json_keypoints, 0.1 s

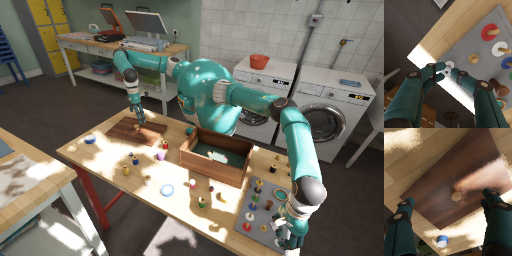R 422 -100 95, 0 0 -100, 0 100 0, 126, tips 0 -75 146, 12 74 147, -12 74 147. L 313 772 48, 0 3 -100, -35 -94 -3, 9, tips 0 14 145, 12 -12 147, -12 -13 147. Base. Camera 734 818 679, -50 -64 -58, -80 60 3
{"right": {"points": [421.3, -100.5, 214.7, 421.5, -173.5, 94.6, 421.6, -27.4, 94.7], "thumb": [0.0, -74.9, 145.6], "index": [11.5, 73.6, 146.7], "middle": [-11.5, 73.6, 146.7]}, "left": {"points": [312.1, 767.6, 167.8, 307.5, 757.8, 47.4, 317.7, 785.2, 48.4], "thumb": [0.0, 13.7, 145.3], "index": [11.5, -12.1, 146.9], "middle": [-11.5, -13.0, 146.8]}, "base": [0.0, 0.0, 0.000]}

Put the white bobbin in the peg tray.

{"right": {"points": [421.4, -100.8, 214.4, 421.6, -173.7, 94.3, 421.6, -27.6, 94.5]}, "left": {"points": [311.6, 766.7, 166.9, 308.6, 761.2, 46.7, 315.5, 780.0, 47.3], "thumb": [0.0, 3.4, 141.0], "index": [11.5, -4.1, 143.9], "middle": [-11.5, -3.9, 143.5]}}
